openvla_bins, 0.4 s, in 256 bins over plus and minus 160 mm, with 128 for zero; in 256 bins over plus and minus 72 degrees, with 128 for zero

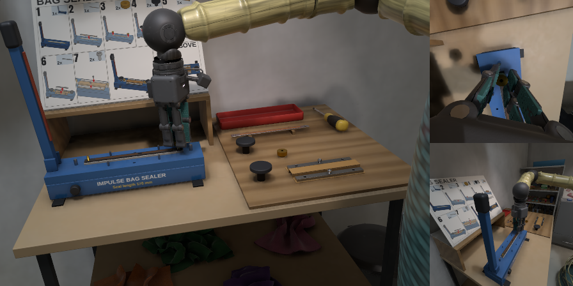R -85 -15 899, 7 91 41, -29 41 -87, 19. Base. Camera 435, -7 -92 -40

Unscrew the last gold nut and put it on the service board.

128 127 127 128 126 127 0 128 128 128
